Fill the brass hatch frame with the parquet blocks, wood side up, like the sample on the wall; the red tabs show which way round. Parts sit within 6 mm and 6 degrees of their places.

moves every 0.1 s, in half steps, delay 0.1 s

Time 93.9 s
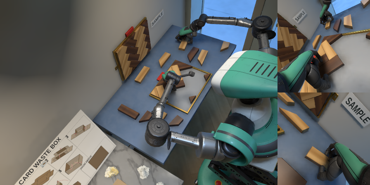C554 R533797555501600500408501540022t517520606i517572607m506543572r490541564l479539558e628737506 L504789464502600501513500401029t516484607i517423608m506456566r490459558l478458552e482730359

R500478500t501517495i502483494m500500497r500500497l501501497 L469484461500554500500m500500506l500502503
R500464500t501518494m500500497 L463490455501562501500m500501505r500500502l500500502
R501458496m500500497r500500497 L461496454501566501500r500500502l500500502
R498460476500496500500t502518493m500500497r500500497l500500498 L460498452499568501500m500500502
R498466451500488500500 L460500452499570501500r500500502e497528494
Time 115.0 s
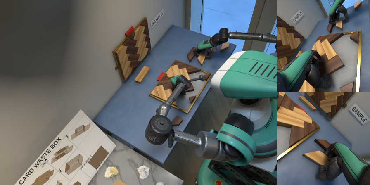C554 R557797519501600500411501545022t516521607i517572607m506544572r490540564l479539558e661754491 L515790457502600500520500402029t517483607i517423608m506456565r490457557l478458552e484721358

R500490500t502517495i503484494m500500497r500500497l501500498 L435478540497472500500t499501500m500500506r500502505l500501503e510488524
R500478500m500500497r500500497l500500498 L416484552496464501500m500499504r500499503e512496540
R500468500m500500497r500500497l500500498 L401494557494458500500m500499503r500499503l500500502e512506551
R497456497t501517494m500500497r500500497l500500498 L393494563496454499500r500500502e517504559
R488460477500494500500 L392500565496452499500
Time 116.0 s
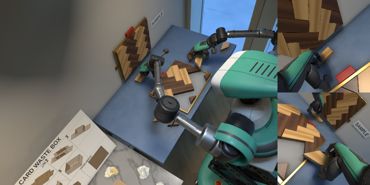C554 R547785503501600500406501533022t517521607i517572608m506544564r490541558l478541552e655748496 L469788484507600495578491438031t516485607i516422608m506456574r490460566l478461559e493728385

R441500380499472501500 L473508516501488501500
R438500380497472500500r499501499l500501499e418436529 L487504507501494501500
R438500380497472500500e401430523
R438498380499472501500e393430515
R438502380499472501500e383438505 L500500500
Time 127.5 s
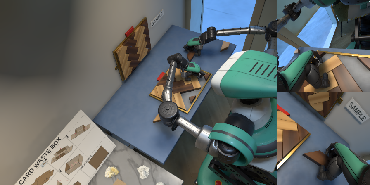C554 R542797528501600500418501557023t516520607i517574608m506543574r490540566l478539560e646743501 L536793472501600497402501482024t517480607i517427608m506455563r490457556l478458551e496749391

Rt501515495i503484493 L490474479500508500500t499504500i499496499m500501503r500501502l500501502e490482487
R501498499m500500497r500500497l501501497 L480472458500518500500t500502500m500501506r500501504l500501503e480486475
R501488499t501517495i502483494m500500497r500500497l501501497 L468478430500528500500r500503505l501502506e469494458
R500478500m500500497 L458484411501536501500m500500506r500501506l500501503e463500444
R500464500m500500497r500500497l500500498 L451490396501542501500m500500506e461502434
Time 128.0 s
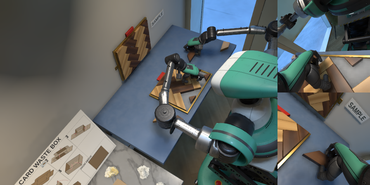C554 R542796528501600499418501557022t517521607i517572607m506543569r490540561l479540555e646743501 L531787461500600498400500498029t516484607i516422607m506456568r490460560l478460555e492746386

R500458497501498499500t501517494i503484493m500500497r500501497l500500498 L448498387500546500500m500500505r500500504l501501503e463506430
R497460483501486499500 L448500384500548500500e465506427
R494466466500472500500m500500497r500501497l500501498 L445502384500548500500r500500502l501501503e471506424
R491476446500456500500 L445504384500548500500m500500501l500500502e475504422
R490482431500442500500 L447506386500546500500e481504422
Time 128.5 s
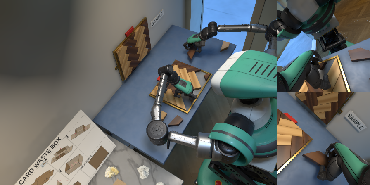C554 R541786522501600500409501541022t517521607i517572608m506544565r490541557l479541552e647742501 L515787429500600501409499542029t516484607i516422607m506456574r490460566l479461559e481747363

R489492419500432500500m500501498r500501499l500501499 L451514393497544500500e485494424
R485496415500426500500 L455516406497540500500e491472429
R485500412499424499500 L467518428499530499500e495468445
R487500411497424500500r499502499 L477516452500520500500e498482462
R487502411497424500500 L487512473499512501500
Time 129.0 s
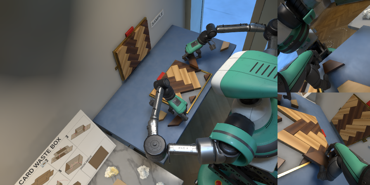C554 R537785502501600501402502483023t517521607i517572608m506545563r490542556l478542551e644740502 L506790408500600501425499567029t516484607i516422607m506456574r490460566l479461559e478743348

R487502411499424499500 L493504487
R487500411499424499500 L497500494
R485500410497424500500e431470510
R485500410497424500500e422468511
R485500412499426499500
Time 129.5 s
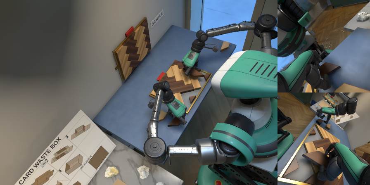C554 R533785478501600500436501424023t517521607i517572608m506545563r489543556l478542551e631734505 L504791406500600500428499569029t516484607i516422607m506456574r490460566l479461559e478743345

R485504412499426499500
R487504414497426500500
R488508418497430500500e407490492
R489510428500438500500e412490487
R492510445500454500500e432494486
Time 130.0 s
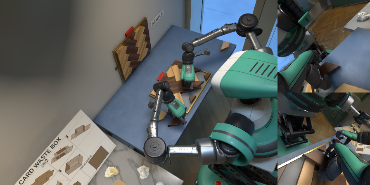C554 R529786456501600500496500400023t517521607i517572608m506545563r489543556l478542551e607730506 L504791406500600500428499569029t516484607i516422607m506456574r490460566l479461559e478743345

R494508463499468501500
R497506480499482501500
R500502492
R500500497500498500500
hold
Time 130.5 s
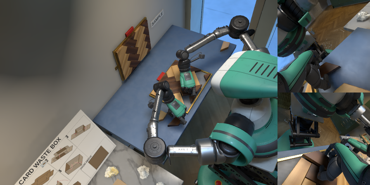C554 R528788449501600500518500402023t517521607i517572608m506545563r489543556l478542551e595730503 L504791406500600500428499569029t516484607i516422607m506456574r490460566l479461559e478743345

hold
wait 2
R499504499499502499500 L503506500500502500500
R497510497499504499500 L506514500
R497516497 L506518500
R499518499 L503516500
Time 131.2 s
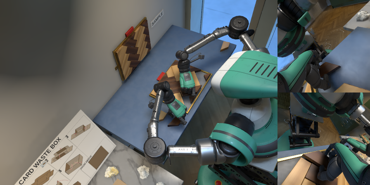C554 R527789449502600499517499401023t517521607i517572608m506545563r489543556l478542551e595730503 L505793406500600500428499570029t516484607i516422607m506456574r490460566l479461559e478744345

R500516500 L501512499
R500512500 L500508500
R500506500
hold
R497500500
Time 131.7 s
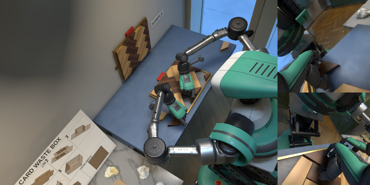C554 R527793449502600499516499401023t516521607i517572608m506545563r489543556l478542551e594732504 L505796406500600500428499570029t516484607i516422607m506456574r490460566l479461559e478745345

hold
hold
R499498501
hold
hold
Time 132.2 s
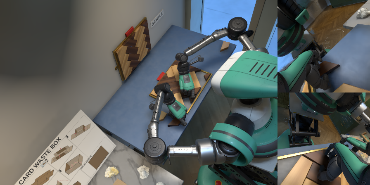C554 R527793449502600499516499401022t516521607i517572608m506545563r489543556l478542551e594732503 L505796406500600500429499570029t516484607i516422607m506456574r490460566l479461559e478745345

hold
Rt501509497i501491497 Lt500494499i500505500
R500500500t500499500i500499500 L500502500
Ri500501500
Rt500498500i500502500 Lt500501500i500501500
R500490500t500497500i500503500m500500501 Lt500497499i501506498m500500499r500500499l500500499
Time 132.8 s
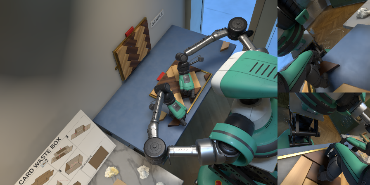C554 R527793449501600499516499401023t517520607i517572608m506545563r489543556l478542551e594732503 L505796406500600500428499570023t516479606i516426608m506456574r490460566l479461559e478745345

R503480503500502500500t499496500i499505500m500499505r500499502l500499501 Lt501490498i502512496m500500497r500500497l500500497
R513474518500512500500m500500506r500498506l501498505e531484505 Lt501484496i502516494l501500497
R529474537500526500500m500500506r500498504l500498504 L501498499i502514495m500500497r500500497
R547476560500542500500m500500506r500498506l501498504 L501490499t502483494i503516494m500500497r500500497l501499498
R560482579501554499500m500499505r500499505l501498503 L501478499m500500497l501499498
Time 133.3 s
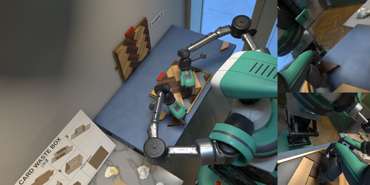C554 R529789453501600499507499400030t516516607i516577608m506544568r490541560l478540555e601730505 L505796406500600500429499570022t516479607i517428607m506456571r490460563l479461557e478745345

R569490590501562499500r500499505l501499503e646522503 L500466500m500500497r500500497l500500498e501480499
R573496594501566499500m500500502r500500502 L501460501500498500500t501483494m500500497r500500497l500500498e503466503
R574498598501568499500r500500501 L509460514499488499500e503462508
R576498600501568499500r500500501l500501501 L517468528499472499500m500500497r500499497l500499498e503470514
R574498601501568499500 L524476546500456500500
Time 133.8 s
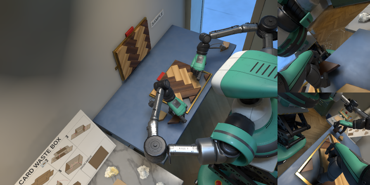C554 R547786476501600499452500412030t516516607i516578608m506543574r490540565l479538558e638738504 L506788407500600500426500567022t517479607i517427607m506456567r490460559l479460553e479739346

R576498600501568499500 L532484559500444500500m500500497l500499498
R576498600503570497500 L539492569500436500500
R574498601504570499500e569552439 L542496575501430499500m500499498r499499499l500499499
R576498603504568499500e555550442 L544498577501428499500
R576498603501568499500 L543498576501426499500
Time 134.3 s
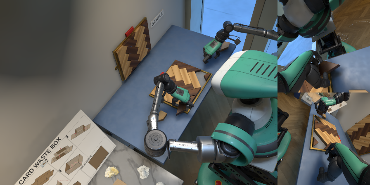C554 R568786502501600499410501457030t516516607i516578608m506544574r490540566l478539559e664754488 L514784423500600500403500523022t517479607i517427607m506456563r490459557l478459551e479737351

R577498601501570499500 L543498576503426500500
R576504600503568497500 L543500576503426500500
R570510594503564497500e520516469 L544500577501428499500
R563514584501556499500 L544500577501428499500e512460528
R549516565503544500500 L544500577501426501500
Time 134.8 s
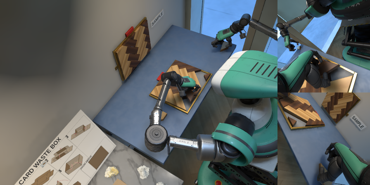C554 R587787527501600499402502517030t516516607i516578608m506544574r490540566l478539559e674761476 L526784443500600499409500458022t517479607i517427607m506455563r490458556l478458551e480734356

R534512545503530500500 L543498576501426501500
R517508525501516499500 L544498575503428500500
R507504513501508499500 L543500576503428500500e560408565
R501500504501502499500 L544502577503428500500
L543504576501428501500e594414578
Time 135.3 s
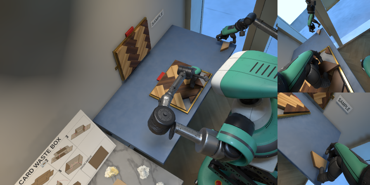C554 R595790538502600499409502541030t516516607i516578608m506544574r490540566l478539559e675762473 L537784463501600499455499411022t517479607i517427607m506455563r490458556l478458551e489716369

L540506570501432501500e580458579
L534510562501440501500e561492572
R499500499 L526510548501454501500e539514558
L519508532501468501500e520524542
L511504520503482500500e507520524
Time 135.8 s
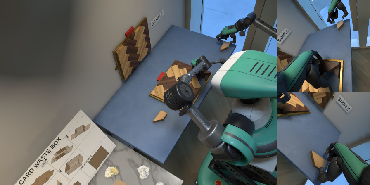C554 R596790538502600500409502541030t516516607i516578608m506544574r490540566l478539559e675762473 L547786480500600499509499400022t517479607i517427607m506455563r490458556l478458551e507707388

L506502508501492501500e500514511
hold
hold
hold
hold
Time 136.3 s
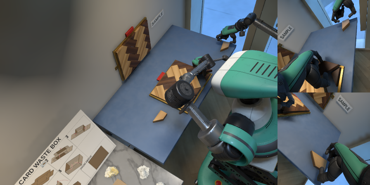C554 R596791538502600499409502541030t516516607i516578608m506544574r490540566l478539559e675761473 L548787483500600500517500402022t517479607i517427607m506455563r490458556l478458551e508711391

hold
R501508499 L493498501503500491500e476524493
R504518499500498503500 L487500502504502484500e459542488
R503526497 L487506502501502487500e469532489
R501524499 L496510501e492514500
R501520499 L503514500e500508506
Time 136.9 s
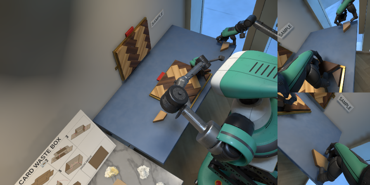C554 R596795537501600500409501540030t516516607i516578608m506544574r490540566l478539559e676763472 L546788484508600501517500401022t517479607i517427607m506455563r490458556l478458551e502716389

R501512501 L501516499e496510501
L499514499e496510501
L499512499e492518503
Le492518500
hold
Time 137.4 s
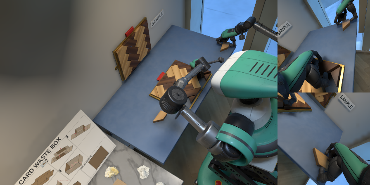C554 R596797538501600499409501540030t516516607i516578608m506544574r490540566l478539559e676763471 L546791484507600501516500401022t517479607i517427607m506455563r490458556l478458551e501719390

L500498497
hold
L499500499
L499504499
L500506500
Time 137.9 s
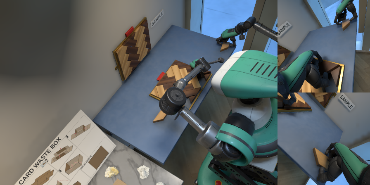C554 R596797538501600499409501540030t516516607i516578608m506544574r490540566l478539559e676762471 L546791483507600501516500401022t517479607i517427607m506455563r490458556l478458551e500721390

L500506500
hold
hold
L499500501
L497500503
L497500503
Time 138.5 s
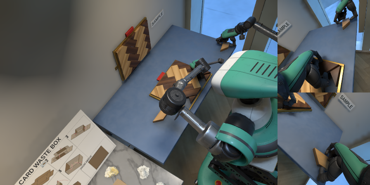C554 R596797537501600500409501540030t516516607i516578608m506544574r490540566l478539559e676762471 L546792483507600501516500401022t517479607i517427607m506455563r490458556l478458551e500721390

hold
hold
R501500499t500502500i500497500 Lt501487496i501512496r500499500
R501502499t501504499i501495500 Lt500496499i500504499
Rt501504499 Lt500501500i500499500r500501500
Rt501505500i500495500 L500498500t500502500r500501500
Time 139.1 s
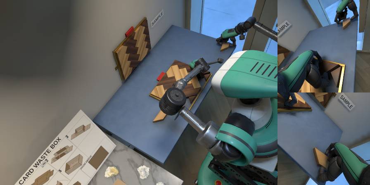C554 R596797537501600500409501540027t516518607i516575608m506544574r490540566l478539559e676762471 L546793484507600501517500401022t517479607i517427608m506455563r490458556l478458551e500722390

Rt500501500i499500500 L500490500t500502500i500498500
Rt500505499i500494498m500500499r500500499 L497482497500502500500t499504500i500496500m500500502r500500501l500501501
Rt501511497i502488495m500500497r500500497l501500498 L487474487501512501500i499496500m500501506r500501502
R500498500t501516495i503484493 L476472473501526501500r500501506l501502505
R499488499m500500497r500500497l501501497 L463476458500540500500m500500506r500501504l501501504
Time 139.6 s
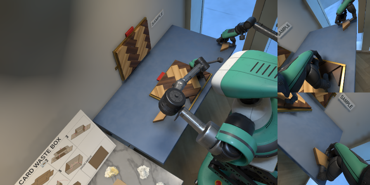C554 R596797537501600499409501540022t516520606i517572607m506544573r490540565l478539559e676762471 L545789483507600501513500401028t516483607i517424608m506456565r490459557l478459552e499721388

R499478499t501517494i503483493m500500497r500500497 L453482448500552500500m500500506r500500503l501502504
R499466499m500500497l501501498 L444490440500560500500m500500505r500500502l500501504
R496458499m500500497r500500497l500500498 L441496434501566501500r500500502
R476460490500498500500m500500497l500500498e490492518 L439500431500568503500r500500502
R449468481500494500500m500500497r500501497l500500498e480492531 L439500431500568503500m500500501r500500502
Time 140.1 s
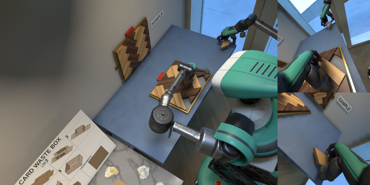C554 R596791537501600500409501541022t516521607i517572607m506544568r490540561l479540555e676761472 L532786469506600499466501406029t516484607i516423607m506456573r490460563l478461558e485730371

R421478470500490500500 L439500431500568500500r500500502l501500501
R401484458500488500500m500500497r500501497l500501498 L437500433500568500500r500500502
R391492446500486500500 L439502431500568500500e491530475
R389496439499484501500 L439500431500570500500e496518482
R392500433499484501500m500501499r500501499l500501499 L439500431500570503500
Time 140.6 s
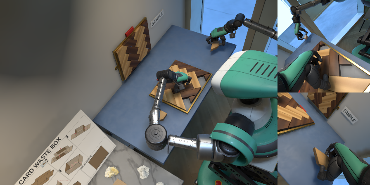C554 R574785529501600500405501532022t516521607i517572607m506544564r490541557l478541552e669756483 L516786451503600498418501442029t516484607i516423607m506456574r490460565l479461560e480742359

R398500427499484501500 L439500431500568503500
R407500423500486500500 L440500430499568501500
R414500419500486500500r500501499 L439500431500568500500e500500497
R421498414500484503500 L439502431500568500500e500496497
R429498407500484503500 L439506431499568501500e499498496
